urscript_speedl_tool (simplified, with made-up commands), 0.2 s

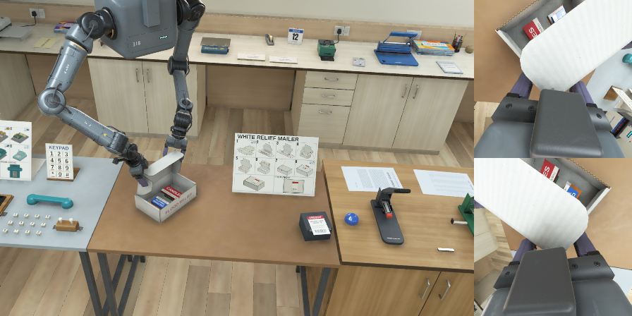R -370 1255 1527, 23 93 30, 8 28 -96, 71. L -263 1256 1665, -24 93 -29, -95 -29 -14, 71. Base. Camera 1442, 2 59 80, 100 -4 0

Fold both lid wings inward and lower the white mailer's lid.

right: speedl(in_tool([0.039, 0.079, 0.079, 0.00, 0.00, 0.05]), a=5)
right: rq_move(71)
left: speedl(in_tool([0.040, -0.077, 0.076, 0.00, 0.01, -0.06]), a=5)
left: rq_move(65)
set_base([0.000, 0.000, 0.00])
